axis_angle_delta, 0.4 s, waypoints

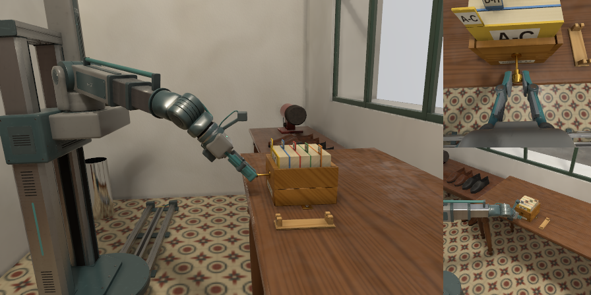R 648 -421 844, 68 0 -74, 0 -100 0, 19. Camera 596 -1184 1090, -2 97 -22, 100 1 -5

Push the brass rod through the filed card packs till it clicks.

position: 3.3 0.0 -0.1; rotation: 0.06 -1.00 0.01 0.8; gripper: 0.0
